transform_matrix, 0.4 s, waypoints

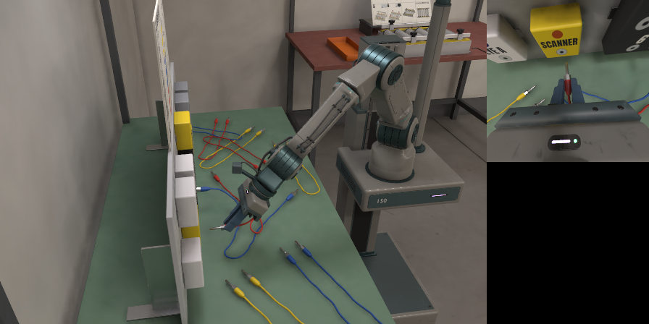R 385 -590 101, 1 -64 -77, -100 0 -1, 13. Base. Camera 1259 -644 821, -85 9 -52, 12 99 -2
matrix: -0.006 -1.000 0.011 0.385 -0.768 -0.003 -0.641 -0.590 0.641 -0.012 -0.768 0.101; gripper: 0.013
base: 0.000 0.000 0.000

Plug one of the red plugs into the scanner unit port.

matrix: 0.003 -1.000 0.028 0.394 -0.748 -0.021 -0.663 -0.605 0.664 -0.019 -0.748 0.097; gripper: 0.000
